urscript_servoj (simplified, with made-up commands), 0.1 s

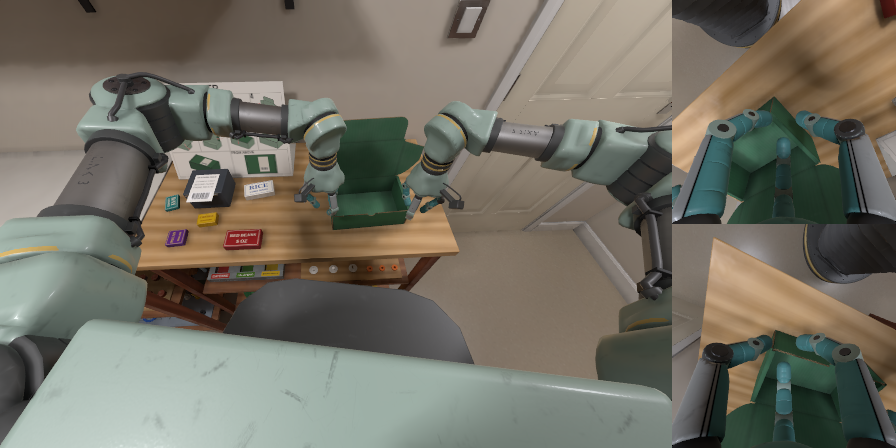R joints 89 36 -99 104 -123 98 125, 488 -164 971, -1 0 -100, -6 100 0, 33, tips 0 -24 146, 21 12 147, -21 12 146. L joints 91 24 -101 103 -120 95 143, 475 78 972, 0 0 -100, -5 100 0, 32, tips 0 24 147, 21 -12 147, -21 -13 147. Torso joints 435. Base. Head 6 56. Camera 97 8 1458, 54 6 -84, 11 -99 0
right: servoj([1.5585, 0.6275, -1.7198, 1.8111, -2.1408, 1.7111, 2.1797])
right: rq_move(197)
right: set_thumb([0.000, -0.024, 0.146])
right: set_index([0.021, 0.012, 0.147])
right: set_middle([-0.021, 0.012, 0.146])
left: servoj([1.5934, 0.4182, -1.7659, 1.7906, -2.1001, 1.6623, 2.4936])
left: rq_move(197)
left: set_thumb([0.000, 0.024, 0.147])
left: set_index([0.021, -0.012, 0.147])
left: set_middle([-0.021, -0.013, 0.147])
set_torso([0.435])
set_base([0.000, 0.000, 0.0000])
set_head([0.1084, 0.9861])

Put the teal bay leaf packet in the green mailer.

right: servoj([1.5592, 0.6282, -1.7195, 1.8160, -2.1420, 1.7119, 2.1834])
right: set_thumb([0.000, -0.024, 0.147])
right: set_middle([-0.021, 0.013, 0.147])
left: servoj([1.5940, 0.4200, -1.7657, 1.7960, -2.1013, 1.6627, 2.4970])
left: rq_move(196)
left: set_index([0.021, -0.013, 0.147])
set_base([0.000, 0.000, -0.0004])
